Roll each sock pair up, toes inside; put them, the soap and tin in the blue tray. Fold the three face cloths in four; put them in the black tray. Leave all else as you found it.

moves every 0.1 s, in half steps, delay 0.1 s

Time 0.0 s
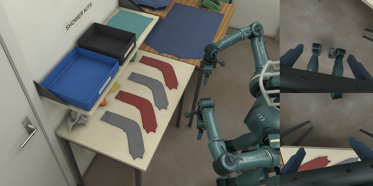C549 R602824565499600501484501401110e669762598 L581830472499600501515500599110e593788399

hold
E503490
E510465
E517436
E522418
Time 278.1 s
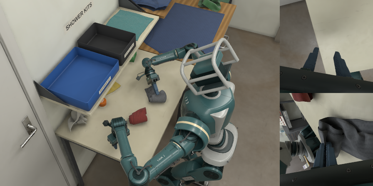C549 R530858558531557424478582553004e586810610 L473843457495600506577500564038e500787382

R498508510495502498500
R497508508
R498506505
R499504503500502500500
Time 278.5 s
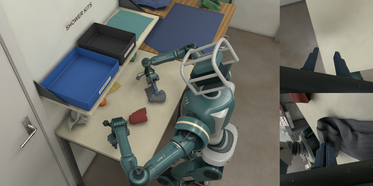C549 R530859560531555422480584551004e586811609 L473843457495600506577500564038e500787382

hold
hold
hold
R501494497500500500538
R503486492
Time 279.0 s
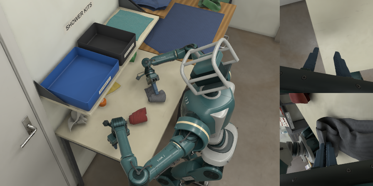C549 R530859560530555422481584551004e586811609 L473843457495600506577500564038e500787382

R502482490
R503484492
R502492495
hold
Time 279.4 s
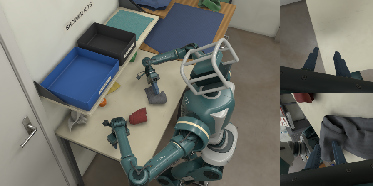C549 R530856558530555422481584551034e587810610 L473843457495600506577500564038e500787382

hold
hold
R500500504505498502500
R497498508514498507500
R495498513525500511500
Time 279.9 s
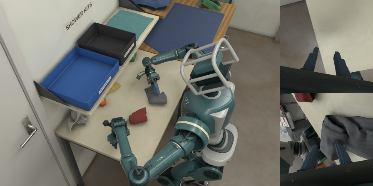C549 R530856558530555422481583552042e587810610 L473843457495600506577500564038e500787382

R493498519533500513500
R493500519535500514500
R493500514535500514500
R494502511535500514500
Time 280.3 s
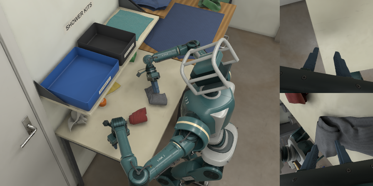C549 R529856561526571435474570566042e588805612 L473843457495600506577500564038e500787382

R496502511537500514500
R496502511535500513500
R496500511535500513500
R497502508535500514500
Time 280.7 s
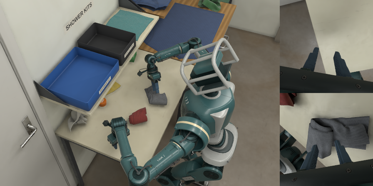C549 R528856564517588456468547582042e589801613 L473843457495600506577500564038e500787382

R500502504535500514500
R501504502535500514500
R501504497535500513500
R501502497527500511500
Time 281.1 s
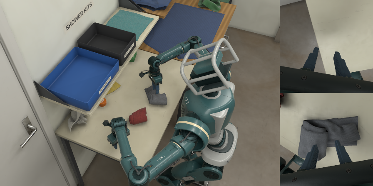C549 R528856565506598484464517592042e589798613 L473843457495600506577500564038e500787382

R502502499521500508500
hold
hold
R500500500500500500500
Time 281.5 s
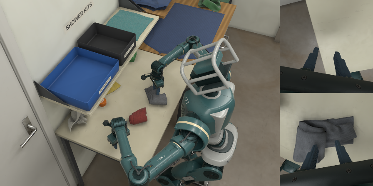C549 R528857565500600500463500593042e586797612 L473843457495600506577500564038e500787382

hold
R499498498500500500504
R500496491503506501500
R500494480508512503500
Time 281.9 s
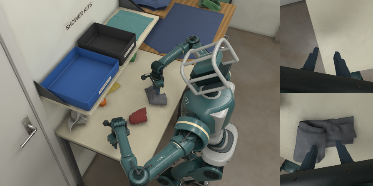C549 R528857565500600500464500593046e586797612 L473843457495600506577500564038e500787382

R499490470513518505500
R497486461517522503500
R497488461521526503500e436492477
R498494463521526503500e434492471
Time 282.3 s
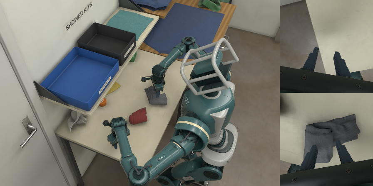C549 R527854558498599510478489597046e579797610 L473843457495600506577500564038e500787382

R497500466523526502500
R498504468523526502500
R497508470524526500500e431496457
R499512474524524500500e431480451
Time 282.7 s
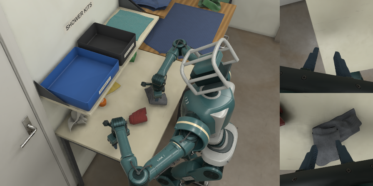C549 R527854551499596527497473596046e565797603 L473843457495600506577500564038e500787383

R500526482520518500500e444478456
R501538493515510500500e463490469
R500536500511504499500e476500478
R500528500
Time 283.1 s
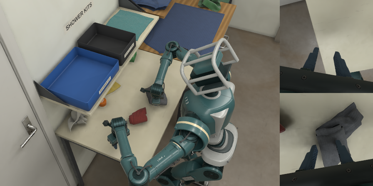C549 R527859548503592540507460591046e553793594 L473843457495600506577500564038e500787382

R500514500502500499500
hold
R500500500500500500500
hold
R500502500500500500480
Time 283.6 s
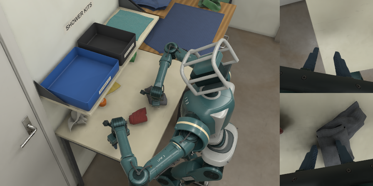C549 R527863548503591542508458590046e551795592 L473843457495600506577500564038e500787382

R501504502
R500506504
R500506504
R500506504
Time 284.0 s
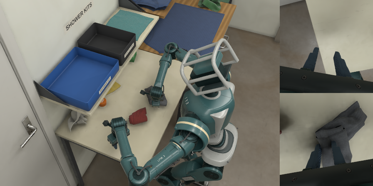C549 R527864548504591542507458590026e552795592 L473843457495600506577500564038e500787382

R502508504
R502508504
hold
hold
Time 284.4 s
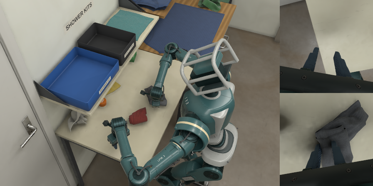C549 R527865549504591542507458590026e552796593 L473843457495600506577500564038e500787382

hold
hold
R499502503
hold
hold
R500504500
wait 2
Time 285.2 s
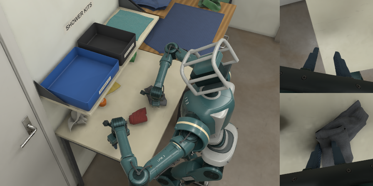C549 R527865549504591542507457590026e552796593 L473843457495600506577500564038e500787382

hold
R500502500500500500495
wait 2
R501504502
hold
R500502500498500501495
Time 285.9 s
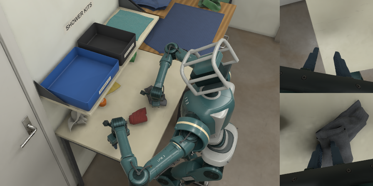C549 R527865549504590543508457590021e552796593 L473843457495600506577500564038e500787382

R500502500
R500504500500500500495
R500504500
R500504500498500501495
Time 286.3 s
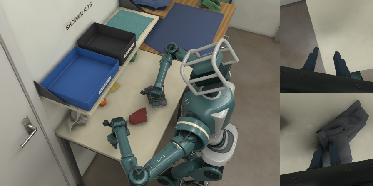C549 R527865549503590543508457590015e552796593 L473843457495600506577500564038e500787382

hold
hold
R499504498
R499504498499500498496
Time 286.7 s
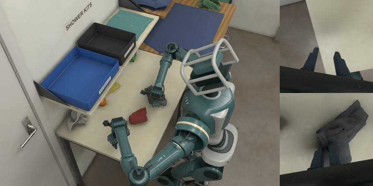C549 R527865550503590543508457590013e553796593 L473843457495600506577500564038e500787382

hold
hold
hold
R500498500492498502497
R500492500483498501500
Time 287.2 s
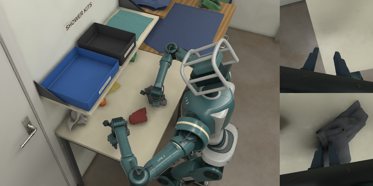C549 R527865550504590543508457590011e552796593 L473843457495600506577500564038e500787382

R501484502473498504497
R499478503469496504500
R500474504466494503500
R499476507465494501497
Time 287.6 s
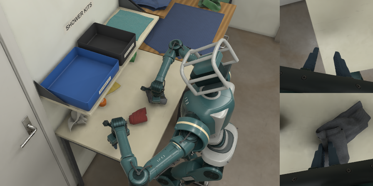C549 R527862550501596528506472596010e560794600 L473843457495600506577500564038e500787382

R498480510465494501500
R499482512465494501500
R499482516467492500500
R499484516467492500500
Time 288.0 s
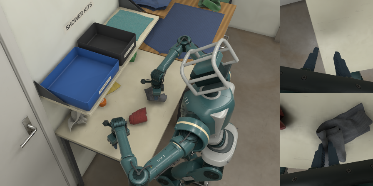C549 R527858552500600506502494600010e574794608 L473843457495600506577500564038e500787382

R497486517467492500500e552498518
R498486519467492500500
R497488521466490498500
R496490524466490498500
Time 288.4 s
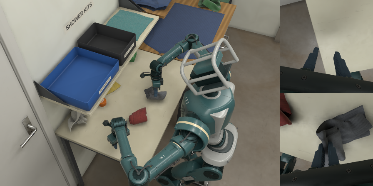C549 R526855555501598481497519598010e586794612 L473843457495600506577500564038e500787382

R494492525468490497500
R495494527468488497500
R494496529468488497500
R494498529467488496500
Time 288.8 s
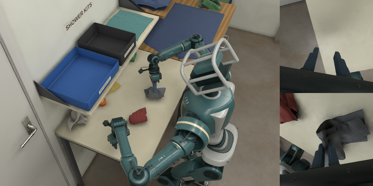C549 R525852561506590456489544589010e592796614 L473843457495600506577500564038e500787382

R492502530469488495500
R492506530471488496500
R492510530471490496500
R490510531473490495500
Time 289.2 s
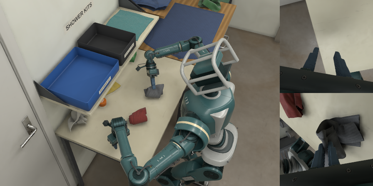C549 R524853568513577438484564575010e590800613 L473843457495600506577500564038e500787382

R489514529476488496500
R489518529478488495500
R490522527482490495500
R489524525485492496500
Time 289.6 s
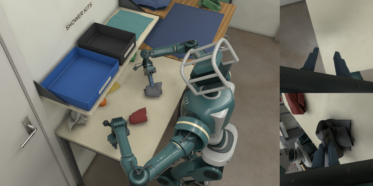C549 R522856574521563426481577561010e584805610 L473843457495600506577500564038e500787382

R491520519489494496500
R495516513492496497500
R499508507
hold
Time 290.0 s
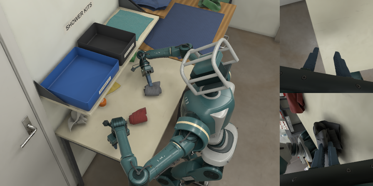C549 R520860578527556421481583553010e577809607 L473843457495600506577500564038e500787382

R500500500
hold
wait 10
R501494497499500498530
R502490495
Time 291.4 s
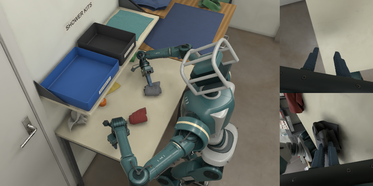C549 R521860579527556421481583553010e576809606 L473843457495600506577500564038e500787382

R503486492
R503488492
R502492495
hold
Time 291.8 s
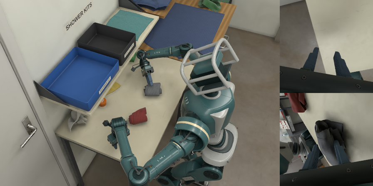C549 R521858577527555421482583552040e578808607 L473843457495600506577500564038e500787382

hold
hold
R499500507504500503500
R496498515508502503500
R493494523513504505500
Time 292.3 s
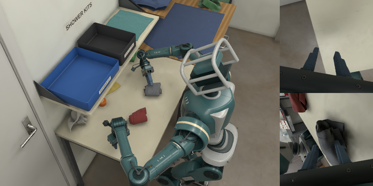C549 R521857577527556422481583553040e578808607 L473843457495600506577500564038e500787382

R490490527518504505500
R490484527519504507500
R494480520518502505500
R496480515515500504500
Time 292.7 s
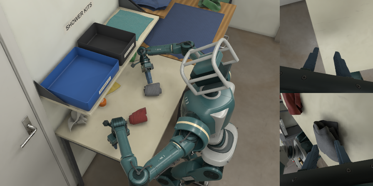C549 R519856582523564427480577561040e579804609 L473843457495600506577500564038e500787382

R496484511511500504500
R498492505505500502500
hold
hold
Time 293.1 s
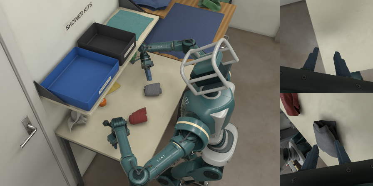C549 R518852585520572433478570568040e581801610 L473843457495600506577500564038e500787382

hold
R501498497504502503540 L506500513500492500540
R499494494510504507540 L514500529500484500540
R500490491517508512540 L522500547500474500540
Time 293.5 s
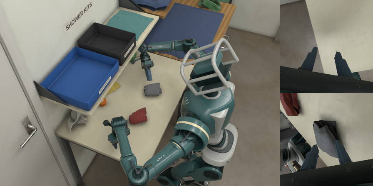C549 R519852585520573434478569569041e581801610 L473843458495600506575500566043e500787383

R502490490522510514540 L528500560500468500540
R501490488523510516540e539476513 L530498565500464500540
R499488489523510516540 L530498565500464500533
R499486489523510516533 L530500565501464502500
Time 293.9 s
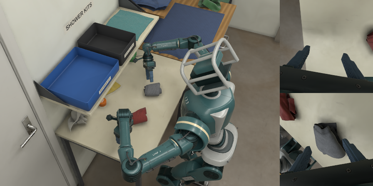C549 R519849582507584447476553581082e589797613 L479843471493600505556500583084e493786392

R501488488523510516500 L530500565501464502500
R501490488522510514500 L528500564500462500500
R502494490522510514500 L527504562500462500500e475496574
R504500489520508515500 L526510561500464500500e479496574
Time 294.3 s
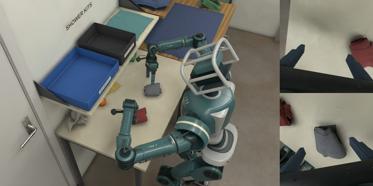C549 R519847580493592462478536591110e596794614 L485843485492600502531500595103e486786407

R507504488518508514500 L523512560500464500500
R509508487518508514500 L521514559500464500500
R509512487518508514500 L521516559502464499500
R511514486517508512500 L522520556502462499500
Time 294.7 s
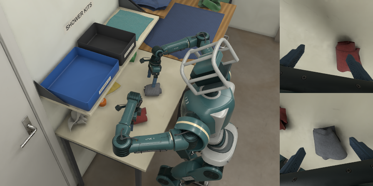C549 R520848578481595476480520596110e601793615 L490846498492600500505500600103e482786422

R511512486515508513500 L522520556500462500500
R511512486515508513500 L520520557500464500500
R512512488517508512500 L519518555502466499500
R508510489514506511500 L517516545502472499500
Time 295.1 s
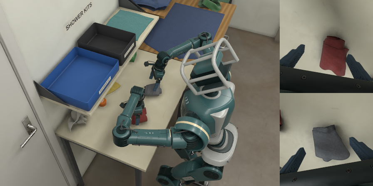C549 R522851575471595489485507599110e605793615 L495850510493600498478500598103e481789437

R506506493509504509500 L511510533500478500500
R503504496 L506504517
L503502505
hold
